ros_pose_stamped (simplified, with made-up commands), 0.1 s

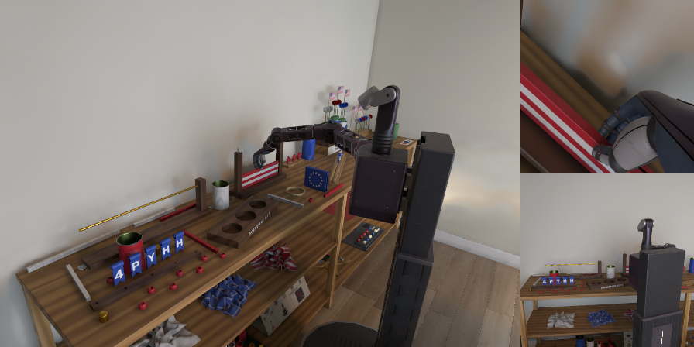R 636 -330 102, -6 8 -99, 98 -17 -8, 7, tips 13 30 104, 17 50 105, 4 49 104, -10 48 102, -23 46 92. Base. Camera -9 1122 701, 37 -85 -37, -91 -41 3
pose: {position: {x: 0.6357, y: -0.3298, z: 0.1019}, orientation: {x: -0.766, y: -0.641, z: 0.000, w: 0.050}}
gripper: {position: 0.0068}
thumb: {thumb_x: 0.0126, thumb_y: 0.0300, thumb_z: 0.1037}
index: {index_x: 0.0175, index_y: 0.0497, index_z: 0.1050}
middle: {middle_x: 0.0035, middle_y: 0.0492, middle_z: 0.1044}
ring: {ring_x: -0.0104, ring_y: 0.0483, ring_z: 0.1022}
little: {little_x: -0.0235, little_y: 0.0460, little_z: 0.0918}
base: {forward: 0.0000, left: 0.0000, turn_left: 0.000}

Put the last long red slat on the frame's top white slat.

pose: {position: {x: 0.6358, y: -0.3297, z: 0.0983}, orientation: {x: -0.766, y: -0.641, z: 0.000, w: 0.050}}
gripper: {position: 0.0000}
thumb: {thumb_x: 0.0137, thumb_y: 0.0490, thumb_z: 0.0957}
index: {index_x: 0.0169, index_y: 0.0378, index_z: 0.1001}
middle: {middle_x: 0.0033, middle_y: 0.0446, middle_z: 0.1027}
ring: {ring_x: -0.0102, ring_y: 0.0463, ring_z: 0.1015}
base: {forward: 0.0001, left: 0.0001, turn_left: 0.000}
